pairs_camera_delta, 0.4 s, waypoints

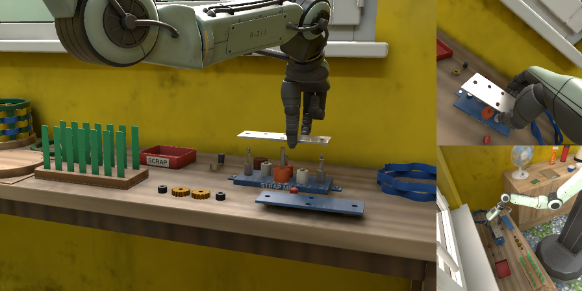R 154 -22 954, -2 97 26, 34 -24 91, 49, tips 20 21 149, 31 90 150, 8 90 150, -13 52 68. Camera 304, 0 -97 -23

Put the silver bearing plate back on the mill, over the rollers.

position x=+2 y=+7 z=+2 rotation rx=+0.5 ry=+0.4 rz=+0.0 grip=-15 thumb thumb_x=+3 thumb_y=+38 thumb_z=-11 index index_x=-3 index_y=-20 index_z=-5 middle middle_x=-1 middle_y=-19 middle_z=-5 ring ring_x=+0 ring_y=+0 ring_z=+0
